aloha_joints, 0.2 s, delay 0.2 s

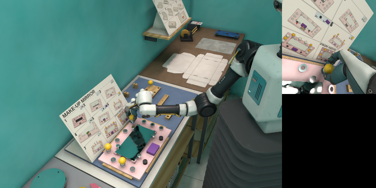R joints 21 7 74 -24 -74 58, 524 -371 83, 0 0 -100, 54 -84 0, 25, tips 15 27 124, 23 66 125, 6 68 125, -10 43 56, -22 42 51. Torso joints 455. Base. Camera 574 660 1024, -8 -80 -60, -99 13 -3
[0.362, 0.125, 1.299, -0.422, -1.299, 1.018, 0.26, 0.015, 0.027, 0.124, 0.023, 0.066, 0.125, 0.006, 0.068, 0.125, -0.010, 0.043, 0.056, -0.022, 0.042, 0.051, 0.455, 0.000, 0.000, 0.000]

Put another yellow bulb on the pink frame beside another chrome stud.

[0.360, 0.125, 1.296, -0.423, -1.294, 1.020, 0.04, 0.015, 0.040, 0.121, 0.023, 0.059, 0.123, 0.006, 0.059, 0.122, -0.010, 0.043, 0.056, -0.021, 0.042, 0.051, 0.455, 0.000, 0.000, 0.000]
